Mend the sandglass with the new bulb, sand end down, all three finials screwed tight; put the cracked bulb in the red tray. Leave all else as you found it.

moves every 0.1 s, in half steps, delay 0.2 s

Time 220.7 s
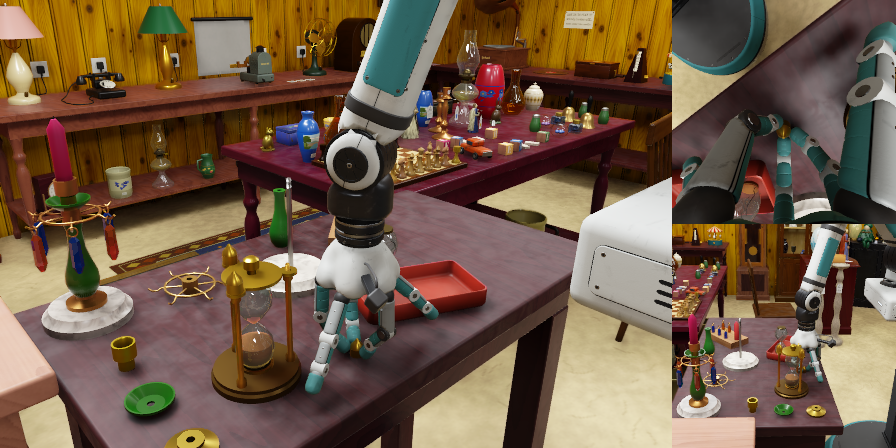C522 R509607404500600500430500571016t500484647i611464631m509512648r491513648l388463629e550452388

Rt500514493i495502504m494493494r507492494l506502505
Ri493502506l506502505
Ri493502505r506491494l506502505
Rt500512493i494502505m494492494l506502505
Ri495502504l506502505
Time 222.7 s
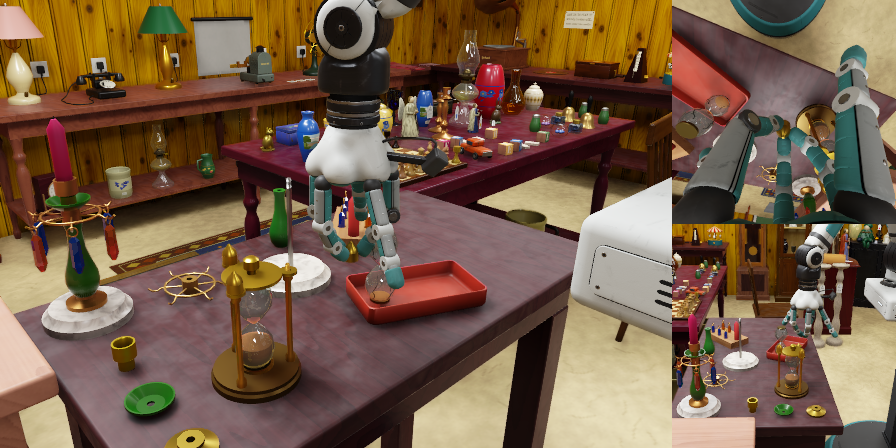C522 R506569403500600500405500468013t500486646i596468643m508511646r492512646l401468640e575434378

R482446492500406500500
R480450491500408500500
R474454490500408500500
R470460488500408500500
R465478486500410500500
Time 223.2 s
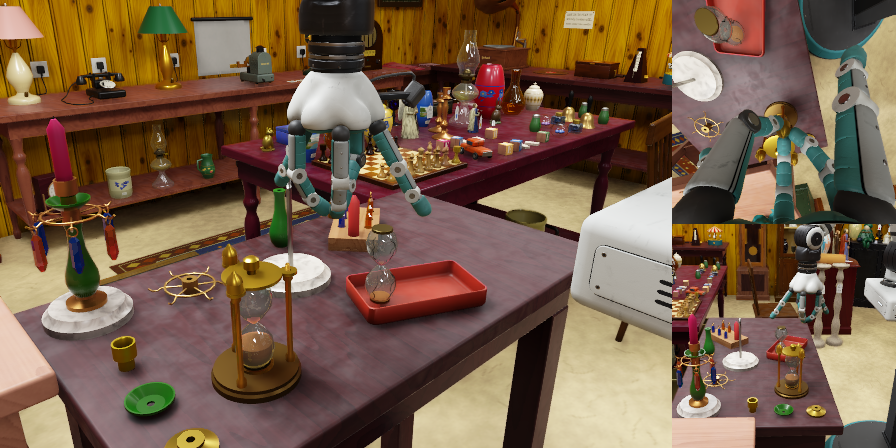C522 R501554401500600500465500406013t500486646i596468643m508511646r492512646l401468640e579432375

R461496484500412500500
R465518486499410502500
R472536489499408502500
R483546494500410500500
R491548496500414500500
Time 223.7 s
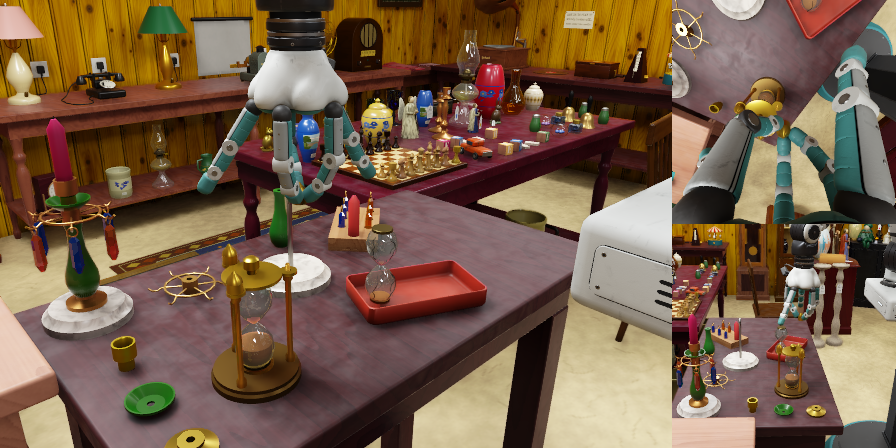C522 R491554397500600500549500413013t500486646i596468643m508511646r492512646l401468640e572435376

R497540497499430502500
R501528498499450502500
R504514500499474502500
hold
hold
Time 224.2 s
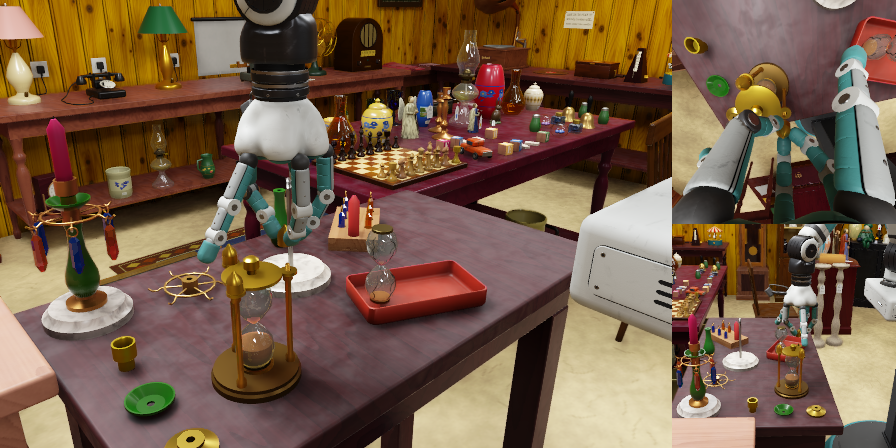C522 R488565396501600500592499460013t500486646i596468643m508511646r492512646l401468640e565438377

R503498499502500501500
hold
hold
R502510501
R502520501
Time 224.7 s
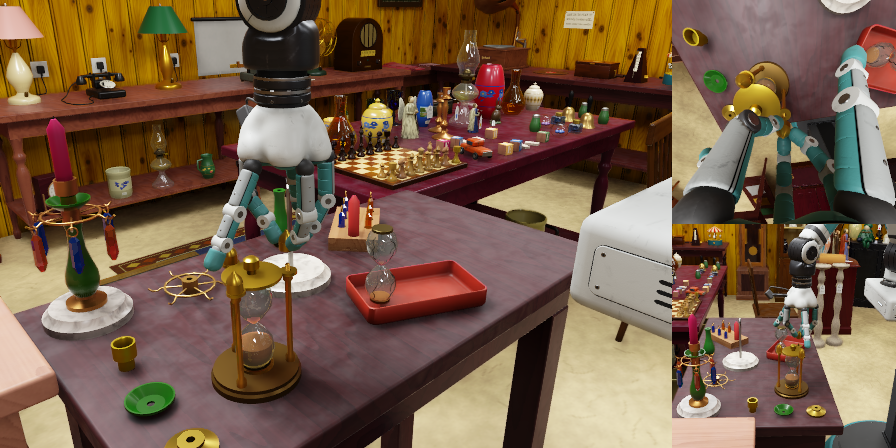C522 R488565396500600500592500461013t500486646i596468643m508511646r492512646l401468640e566438377

R503522499
R503516499m494490494r505488493
R503512499
R503510499
R503508499
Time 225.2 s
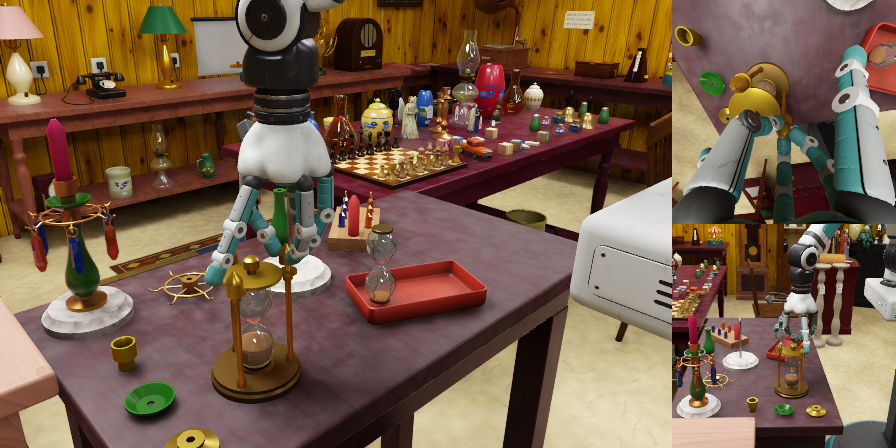C522 R488570396500600500592500461012t500486646i596468643m508511646r491511646l401468640e563440377

hold
hold
R502498501500528500500
R502498501500558500500
R500500500500580500500
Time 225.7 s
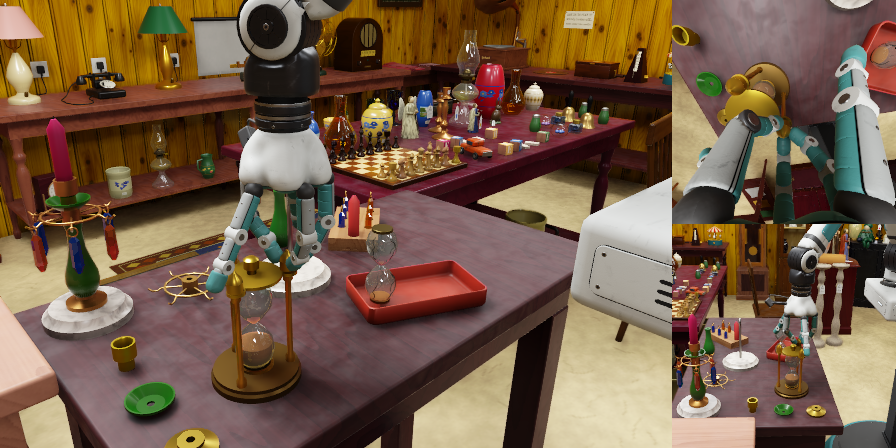C522 R488571396500600500591500459012t500486646i596468643m508511646r491511646l401468640e562440378

R500500500499596502500
R502498501499604502500
R502498501500604500500
R500500500500604500500
R502500501500604500500
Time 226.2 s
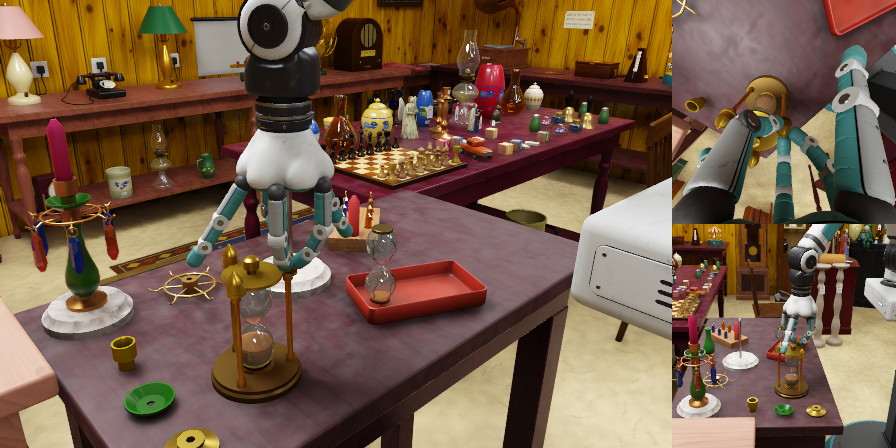C522 R488571396500600499529499404012t500486646i596468643m508511646r492511646l401468640e562440378

R502498501500604500500
R502498501500606500500
R502500501500606500500
R502500501500604500500
R502498501501604498500
